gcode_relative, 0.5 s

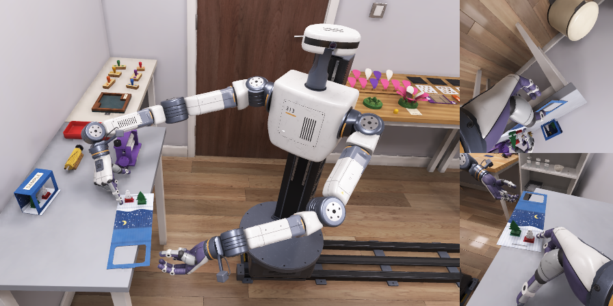R 634 -422 13, -32 37 -87, 85 52 -10, 91, tips 17 -31 114, 23 108 123, 5 40 64, -10 37 58, -21 37 54. L 760 -119 1, 51 -85 11, -6 9 99, 33, tips 15 -23 124, 24 -71 125, 7 -71 125, -10 -40 66, -21 -39 60. Base. Camera 1175 314 860, -69 -40 -61, -55 84 7

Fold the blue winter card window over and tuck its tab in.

T1 G91 G1 X-0.7 Y-0.7 Z-1.9 A0.0 B0.0 C0.0 S89.3
T2 G91 G1 X8.5 Y-10.7 Z0.2 A0.0 B0.0 C0.0 S22.9
T2 M100 (thumb) -0.1 -5.3 -0.1
T2 M100 (index) -0.1 4.2 0.0
T2 M100 (middle) 0.0 5.5 0.0
